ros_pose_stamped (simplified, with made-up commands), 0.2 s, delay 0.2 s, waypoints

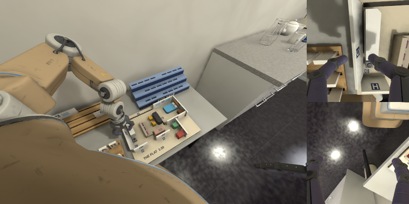R 281 -302 280, 0 0 -100, 0 100 0, 126, tips 0 -74 146, 0 74 147. L 217 292 93, 0 1 -100, 84 -54 0, 38, tips 0 28 146, 0 -27 147. Base. Head 29 52. Camera 83 36 662, 54 30 -79, 48 -88 0
right_pose: {position: {x: 0.2809, y: -0.3021, z: 0.2797}, orientation: {x: 0.000, y: -1.000, z: 0.001, w: 0.001}}
right_gripper: {position: 0.1261}
right_thumb: {thumb_x: 0.0000, thumb_y: -0.0744, thumb_z: 0.1461}
right_index: {index_x: 0.0000, index_y: 0.0737, index_z: 0.1467}
left_pose: {position: {x: 0.2173, y: 0.2924, z: 0.0930}, orientation: {x: -0.877, y: -0.481, z: -0.005, w: 0.005}}
left_gripper: {position: 0.0381}
left_thumb: {thumb_x: 0.0000, thumb_y: 0.0276, thumb_z: 0.1461}
left_index: {index_x: 0.0000, index_y: -0.0271, index_z: 0.1468}
base: {forward: 0.0000, left: 0.0000, turn_left: 0.000}
head: {pan: 0.498, tilt: 0.902}

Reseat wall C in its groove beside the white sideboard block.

right_pose: {position: {x: 0.2813, y: -0.3027, z: 0.2796}, orientation: {x: 0.000, y: -1.000, z: 0.001, w: 0.001}}
right_index: {index_x: 0.0000, index_y: 0.0736, index_z: 0.1468}
left_pose: {position: {x: 0.2173, y: 0.2924, z: 0.0770}, orientation: {x: -0.875, y: -0.484, z: -0.001, w: 0.000}}
left_gripper: {position: 0.0387}
left_thumb: {thumb_x: 0.0000, thumb_y: 0.0283, thumb_z: 0.1458}
left_index: {index_x: 0.0000, index_y: -0.0276, index_z: 0.1467}
base: {forward: -0.0003, left: 0.0002, turn_left: 0.001}
head: {pan: 0.495, tilt: 0.903}
